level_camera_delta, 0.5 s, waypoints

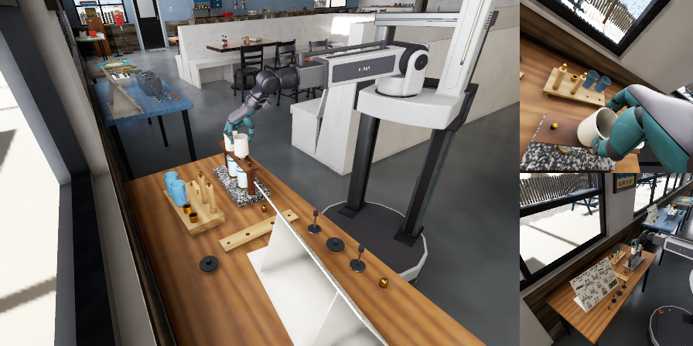R -93 445 954, 0 100 0, -99 0 -12, 48, tips 14 14 122, 24 77 123, 6 78 123, -7 29 63, -17 31 56. Base. Camera 683, -2 53 85, 100 4 0

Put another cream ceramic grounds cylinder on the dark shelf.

R500509500500500500485t502518497i499489499m500490498r500500499l501500501 B500500500
